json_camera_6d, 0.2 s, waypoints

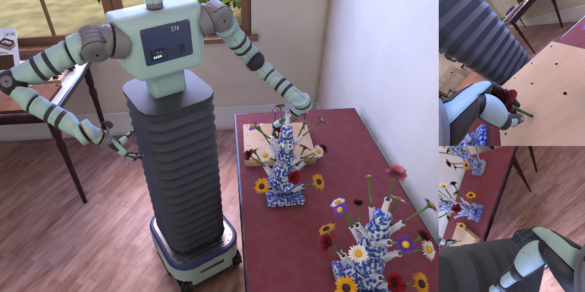R -313 -12 1342, 64 -30 70, 31 94 12, 81, tips 13 -10 103, 18 89 104, 3 90 105. L 281 -47 1662, 6 79 61, 99 -13 7, 8, tips 13 -26 104, 20 -49 106, 5 -43 105. Base. Camera 1781, -6 -80 -60
{"right": {"position": [-0.313, -0.012, 1.342], "rotation": [0.698, -0.144, -0.701, 0.311, 0.943, 0.117], "gripper": 0.081, "thumb": [0.013, -0.010, 0.103], "index": [0.018, 0.089, 0.104], "middle": [0.003, 0.090, 0.105]}, "left": {"position": [0.281, -0.047, 1.662], "rotation": [-0.135, -0.596, 0.791, 0.989, -0.130, 0.070], "gripper": 0.008, "thumb": [0.013, -0.026, 0.104], "index": [0.020, -0.049, 0.106], "middle": [0.005, -0.043, 0.105]}, "base": [0.000, 0.000, 0.000]}

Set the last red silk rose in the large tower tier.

{"right": {"position": [-0.312, -0.011, 1.342], "rotation": [0.697, -0.145, -0.702, 0.313, 0.943, 0.116], "gripper": 0.081, "thumb": [0.013, -0.010, 0.103], "index": [0.018, 0.089, 0.104], "middle": [0.003, 0.090, 0.105]}, "left": {"position": [0.281, -0.047, 1.662], "rotation": [-0.135, -0.596, 0.791, 0.989, -0.131, 0.070], "gripper": 0.000, "thumb": [0.014, -0.032, 0.103], "index": [0.020, -0.044, 0.105], "middle": [0.005, -0.042, 0.105]}, "base": [0.000, 0.000, 0.000]}
